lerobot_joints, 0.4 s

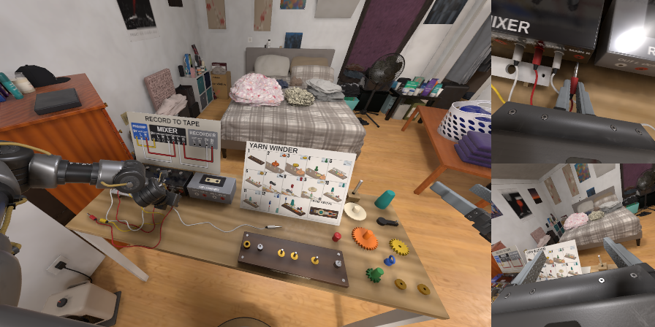R joints -33 58 51 144 -31 -19 -84, 450 -418 1148, 96 26 -7, 24 -95 -18, 110. L joints 90 55 -123 111 -42 -37 -49, 540 390 825, 48 8 -87, -6 -99 -12, 13. Torso joints 735. Base. Camera 140 12 1439, 74 11 -66, 15 -99 0
{"right_j1.pos": -33.0, "right_j2.pos": 57.9, "right_j3.pos": 50.9, "right_j4.pos": 144.3, "right_j5.pos": -31.4, "right_j6.pos": -18.8, "right_j7.pos": -83.9, "right_grip.pos": 100, "left_j1.pos": 90.1, "left_j2.pos": 55.0, "left_j3.pos": -122.8, "left_j4.pos": 111.3, "left_j5.pos": -42.4, "left_j6.pos": -36.7, "left_j7.pos": -49.4, "left_grip.pos": 11, "t1.pos": 734.6, "forward.pos": 0.0, "left.pos": 0.0, "turn_left.pos": 0.0}

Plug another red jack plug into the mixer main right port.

{"right_j1.pos": -32.9, "right_j2.pos": 57.9, "right_j3.pos": 50.9, "right_j4.pos": 144.3, "right_j5.pos": -31.4, "right_j6.pos": -18.9, "right_j7.pos": -83.9, "right_grip.pos": 100, "left_j1.pos": 90.1, "left_j2.pos": 54.6, "left_j3.pos": -122.6, "left_j4.pos": 110.4, "left_j5.pos": -42.4, "left_j6.pos": -36.1, "left_j7.pos": -49.6, "left_grip.pos": 0, "t1.pos": 734.7, "forward.pos": 0.1, "left.pos": 0.0, "turn_left.pos": 0.0}
